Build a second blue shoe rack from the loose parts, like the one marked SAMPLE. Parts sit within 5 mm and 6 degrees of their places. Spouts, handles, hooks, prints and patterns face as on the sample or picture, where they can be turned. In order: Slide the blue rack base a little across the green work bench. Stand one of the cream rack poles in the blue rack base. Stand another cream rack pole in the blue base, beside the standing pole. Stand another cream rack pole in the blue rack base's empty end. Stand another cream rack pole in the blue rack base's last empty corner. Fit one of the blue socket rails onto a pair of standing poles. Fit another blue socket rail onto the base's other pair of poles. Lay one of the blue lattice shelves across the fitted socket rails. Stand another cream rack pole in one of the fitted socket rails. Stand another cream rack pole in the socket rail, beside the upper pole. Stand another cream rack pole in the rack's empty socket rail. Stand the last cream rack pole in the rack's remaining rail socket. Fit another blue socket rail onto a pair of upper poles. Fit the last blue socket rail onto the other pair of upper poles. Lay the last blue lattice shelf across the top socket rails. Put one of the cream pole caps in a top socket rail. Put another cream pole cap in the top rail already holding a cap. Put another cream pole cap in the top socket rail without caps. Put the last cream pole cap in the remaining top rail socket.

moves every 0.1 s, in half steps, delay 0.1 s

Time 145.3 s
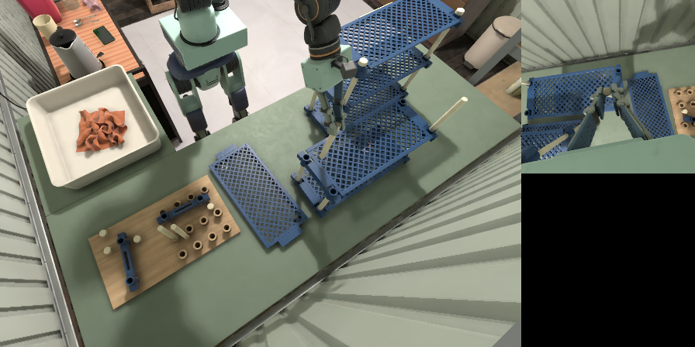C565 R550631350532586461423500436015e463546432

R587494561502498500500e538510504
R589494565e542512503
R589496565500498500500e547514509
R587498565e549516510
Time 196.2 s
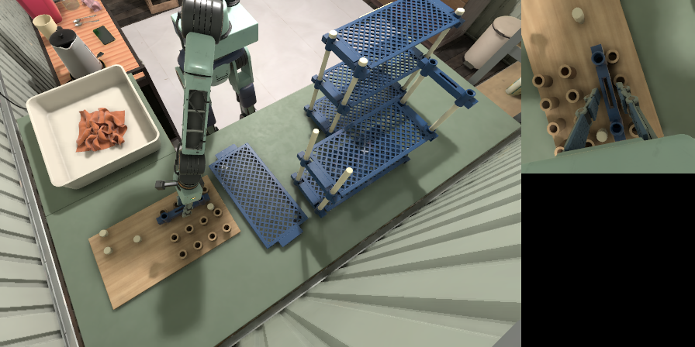C565 R431722319470594482451501587034e465594393

hold
hold
hold
hold
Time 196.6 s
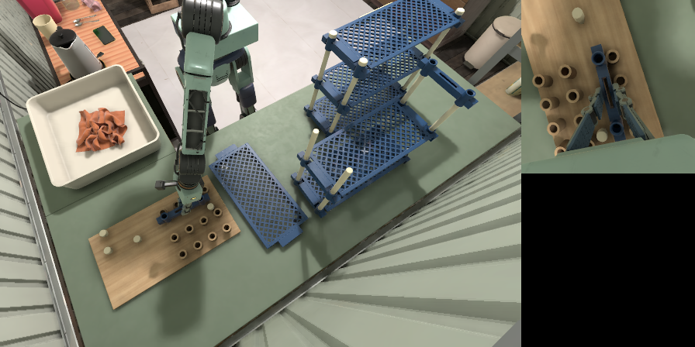C565 R431722319470594482451501587022e465595393

hold
R500486500
R502468500
R516446501500494500500
R535430503500486500500
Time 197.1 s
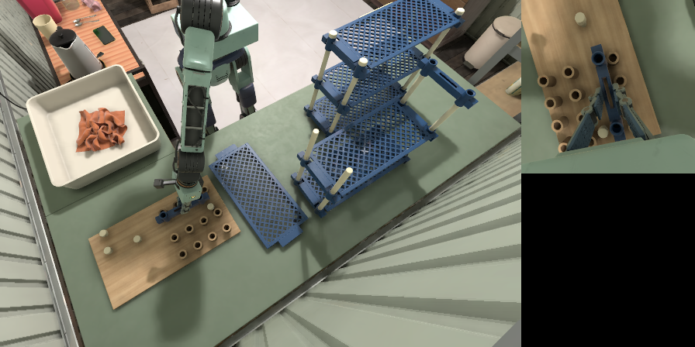C565 R431717319470594482451501587022e465592394

R554422505500476502500
R567422506502468502500e508434537
R577422504502462500500
R577428504502462500500
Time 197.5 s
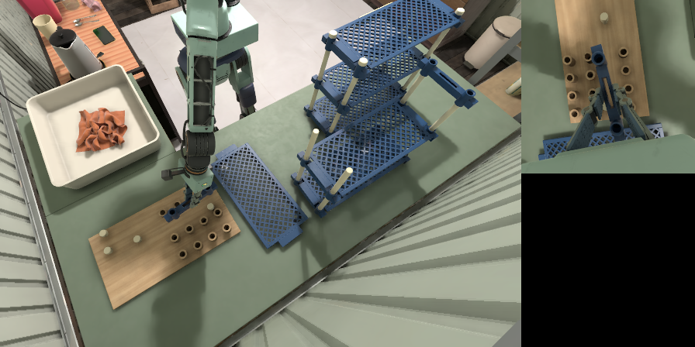C565 R444700320474594476434501575022e468578401

R579430506500462500500
R579430506500464500500
R579428506502462500500
R577430506502462500500
